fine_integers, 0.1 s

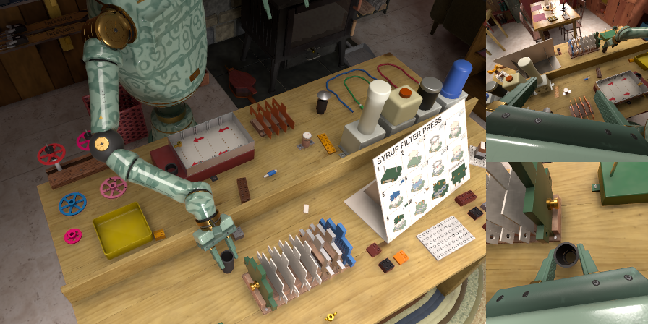R 545 -492 68, 56 -24 -79, -37 -93 2, 39. L 377 187 451, 59 -58 -56, -80 -52 -30, 110. Base. Camera 832 -943 1185, -30 55 -78, 88 48 1
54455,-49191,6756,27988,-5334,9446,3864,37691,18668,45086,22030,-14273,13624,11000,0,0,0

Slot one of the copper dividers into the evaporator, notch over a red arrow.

54418,-49196,7253,27985,-5354,9439,2876,37687,18663,45101,22028,-14273,13626,11000,4,-18,4
